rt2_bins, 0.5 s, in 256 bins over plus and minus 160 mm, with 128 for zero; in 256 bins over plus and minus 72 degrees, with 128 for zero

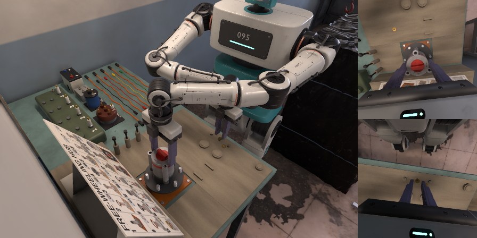R 254 35 849, 0 0 -100, 10 100 0, 27. L 571 -7 970, 0 0 -100, 9 100 0, 77. Base. Camera 919 358 1602, -56 -47 -68, -65 76 1

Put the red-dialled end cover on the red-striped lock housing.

0 128 128 112 128 128 128 202 128 128 128 128 128 128 72 128 128 128
